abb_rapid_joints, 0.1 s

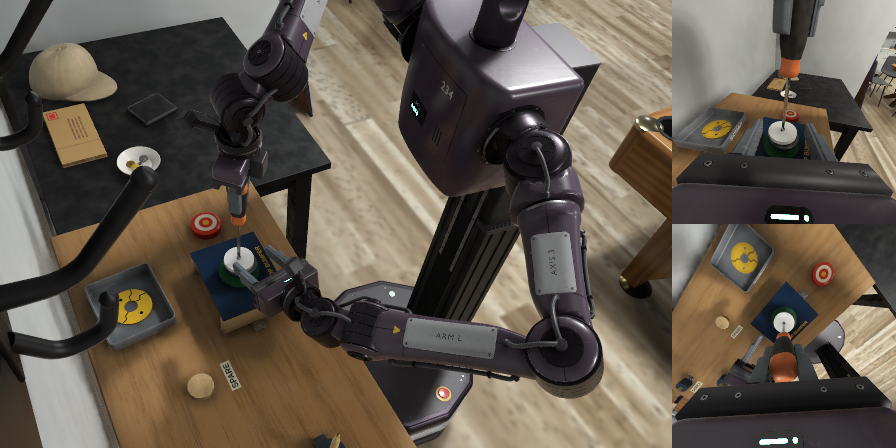R joints 139 -6 -134 85 -43 52 38, 503 34 279, 0 0 -100, -56 -83 0, 29. L joints 64 69 -95 110 -3 25 -120, 488 86 161, 30 -91 -27, -95 -31 0, 60. Torso joints 790. Base. Camera 681 708 1047, -32 -57 -76, -93 36 12
T_ROB_R: MoveAbsJ [138.8,-5.7,-133.8,84.9,-43.3,52.2,37.6], vmax, fine, tool0;
T_ROB_R: g_MoveTo 28.9;
T_ROB_L: MoveAbsJ [64.3,68.7,-95.2,110.3,-3.2,25.1,-119.6], vmax, fine, tool0;
T_ROB_L: g_MoveTo 59.5;
Set_torso [790.1];
Set_base [0.0,0.0,0.0];

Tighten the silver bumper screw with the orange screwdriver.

T_ROB_R: MoveAbsJ [139.0,-6.1,-134.1,84.7,-43.0,52.6,8.5], vmax, fine, tool0;
T_ROB_R: g_MoveTo 0.1;
Set_base [0.0,-0.1,0.0];
